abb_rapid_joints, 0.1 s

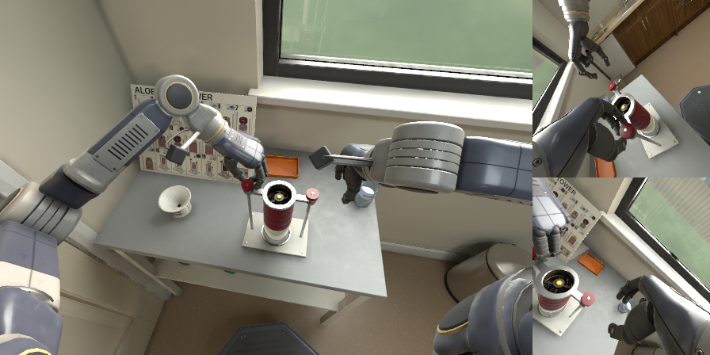R joints 63 99 -79 135 67 -86 83, 387 -197 285, 0 1 -100, 99 -17 0, 44, tips 15 17 125, 23 77 126, 6 76 125, -10 40 66, -21 39 60. L joints 26 71 -67 86 96 -85 -49, 449 6 243, 1 -1 -100, 24 97 -1, 11, tips 8 -36 122, 24 -68 126, 6 -55 123, -10 -42 56, -22 -41 51. Torso joints 609. Base. Head -5 52. Camera 113 -9 684, 61 -5 -79, -9 -100 0
T_ROB_R: MoveAbsJ [63.4,98.7,-78.9,135.1,67.2,-86.4,83.3], vmax, fine, tool0;
T_ROB_R: g_MoveTo 44.5;
T_ROB_R: Set_thumb [15.2,17.0,124.7];
T_ROB_R: Set_index [23.2,76.5,125.8];
T_ROB_R: Set_middle [6.4,76.4,125.2];
T_ROB_R: Set_ring [-10.0,40.3,65.9];
T_ROB_R: Set_little [-21.4,38.7,59.8];
T_ROB_L: MoveAbsJ [25.7,70.7,-67.2,85.5,95.9,-84.5,-48.6], vmax, fine, tool0;
T_ROB_L: g_MoveTo 10.7;
T_ROB_L: Set_thumb [8.3,-35.7,122.1];
T_ROB_L: Set_index [23.6,-67.8,125.7];
T_ROB_L: Set_middle [5.6,-55.1,122.8];
T_ROB_L: Set_ring [-9.7,-42.0,56.2];
T_ROB_L: Set_little [-21.7,-41.4,51.0];
Set_torso [609.4];
Set_base [0.0,0.0,0.0];
Set_head [-5.1,51.6];

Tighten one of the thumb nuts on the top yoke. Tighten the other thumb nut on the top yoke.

T_ROB_R: MoveAbsJ [63.4,98.6,-78.7,135.2,67.4,-86.0,82.4], vmax, fine, tool0;
T_ROB_R: g_MoveTo 39.1;
T_ROB_R: Set_thumb [15.2,21.0,123.7];
T_ROB_R: Set_index [23.2,73.5,124.8];
T_ROB_R: Set_middle [6.4,74.4,125.2];
T_ROB_R: Set_ring [-10.0,41.1,65.6];
T_ROB_R: Set_little [-21.2,38.7,59.9];
T_ROB_L: MoveAbsJ [25.9,70.6,-67.3,86.6,96.3,-85.2,-48.0], vmax, fine, tool0;
T_ROB_L: g_MoveTo 0.0;
T_ROB_L: Set_thumb [10.3,-40.8,121.1];
T_ROB_L: Set_index [23.6,-60.8,124.7];
T_ROB_L: Set_middle [6.3,-56.0,123.1];
T_ROB_L: Set_ring [-10.7,-42.0,56.2];
T_ROB_L: Set_little [-21.4,-41.5,50.8];
Set_base [-0.1,0.1,0.0];
